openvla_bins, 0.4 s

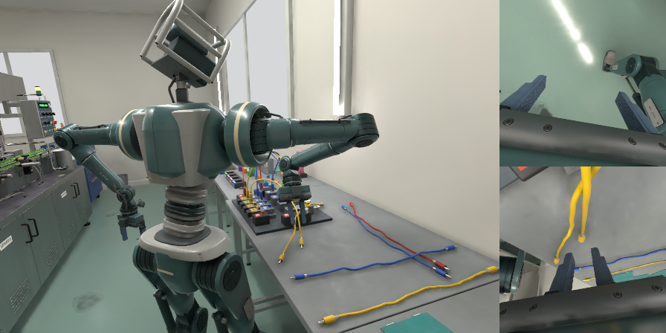R 170 188 943, 10 93 -34, 99 -8 9, 27. L -500 317 1171, 7 97 22, 89 4 -46, 110. Base. Camera 1332, -6 -97 -22

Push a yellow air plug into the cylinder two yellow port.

134 162 123 124 170 138 64 128 128 128 128 128 128 255 128 128 128
